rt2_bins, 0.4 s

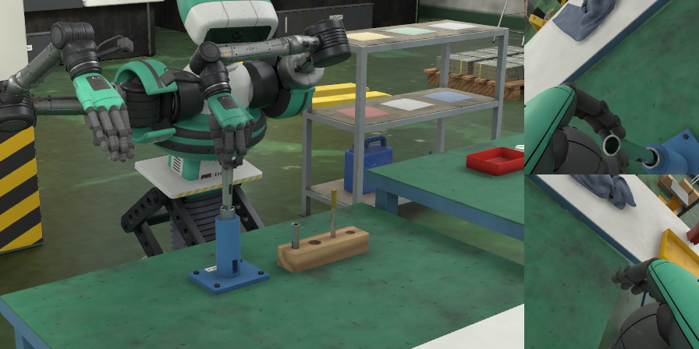R 407 -469 1102, 0 0 -100, 100 0 0, 96, tips 15 -12 123, 21 106 124, 4 106 125, -13 107 122, -28 104 102. L 404 -207 1025, -1 1 -100, -100 5 1, 15, tips 15 -30 124, 24 -58 125, 6 -61 125, -10 -43 56, -22 -42 51. Camera 1819 -1198 1534, -76 58 -30, 61 79 0

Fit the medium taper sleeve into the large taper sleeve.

0 128 128 128 128 128 128 0 128 128 128 128 128 128 128 128 128 128 128 128 128 128 128 128 128 120 128 128 128 254 128 128 128 128 128 128 128 128 128 128 128 128 128 128 128
